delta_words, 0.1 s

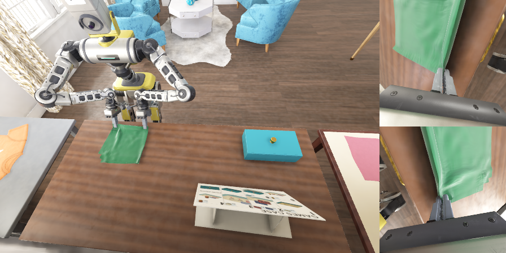R -528 865 633, -5 87 -49, -8 -49 -87, 4. L -332 865 614, -3 87 -50, 7 50 86, 4. Base. Camera 1674, -5 82 57, 100 6 0

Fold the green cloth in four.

R down 3 away 4 tipaway 0 close 4 L down 3 away 3 tipaway 0 close 4 B500500500
